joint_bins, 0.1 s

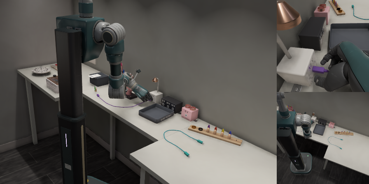R joints 8 -1 -23 79 130 95 -28, 495 -190 40, 57 -30 -76, -45 -89 1, 17, tips 15 25 124, 15 69 125, 6 43 73, -10 40 65, -22 39 59. Torso joints 851. Base. Camera -1116 -942 823, 82 43 -38, 48 -88 4

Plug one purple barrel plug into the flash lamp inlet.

125 131 125 139 130 134 125 44 128 128 128 128 128 128 128 128 128 128 128 128 128 128 128 127 128 128 128
